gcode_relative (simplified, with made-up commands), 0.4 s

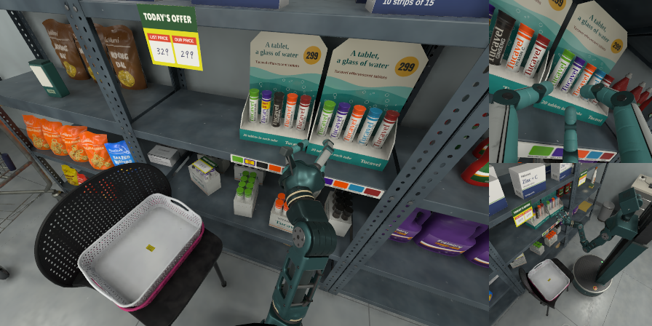R 574 -109 500, 91 -39 13, -39 -92 -1, 40, tips 0 -37 153, 21 12 152, -20 12 152. Base. Head 9 43. Camera 112 13 851, 73 12 -68, 16 -99 0

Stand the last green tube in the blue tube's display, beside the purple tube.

M2
